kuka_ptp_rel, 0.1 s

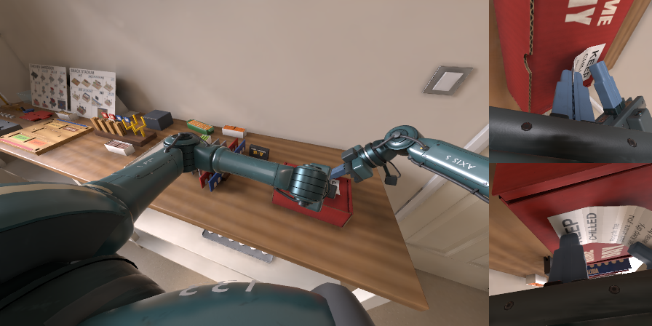R joints 86 23 -94 63 -60 64 -61, 578 -37 91, -3 58 -82, -100 -4 0, 0. L joints 73 22 -86 113 -151 80 0, 497 -18 102, 70 -22 -68, 70 4 71, 0. Torso joints 398. Base. Head 27 40. Camera 104 38 476, 68 35 -64, 45 -89 0

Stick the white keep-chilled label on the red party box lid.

L: GRIP(0.0)
